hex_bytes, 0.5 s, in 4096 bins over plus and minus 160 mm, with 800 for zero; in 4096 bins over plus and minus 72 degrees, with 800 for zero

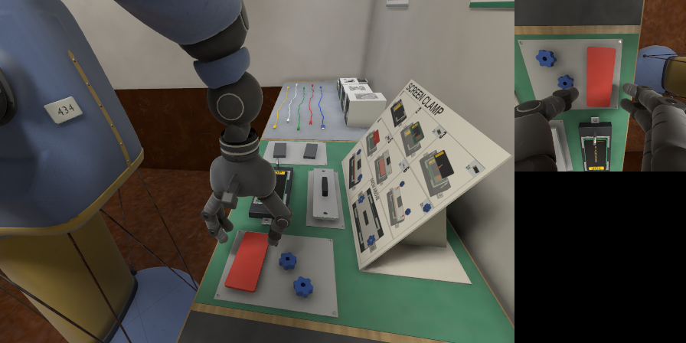R -41 365 361, -1 100 2, -97 -2 26, 74, tips 0 -49 176, 15 48 178, -15 48 178. Camera 445, -3 53 85, 100 6 0

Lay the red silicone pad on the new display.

85D7FB87E800800800828800800800800800800800800800
